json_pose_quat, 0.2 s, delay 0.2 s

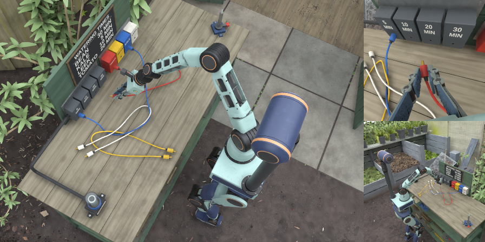R 682 -1 120, 54 30 -79, 48 -88 0, 18. Base. Camera 65 707 1777, 15 -40 -90, -89 -46 6
{"arm": {"position": [0.682, -0.001, 0.120], "rotation": [0.082, -0.915, -0.236, -0.317], "gripper": 0.018}, "base": [0.000, 0.000, 0.000]}

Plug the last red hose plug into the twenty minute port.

{"arm": {"position": [0.717, 0.022, 0.106], "rotation": [0.011, -0.944, -0.034, -0.327], "gripper": 0.000}}
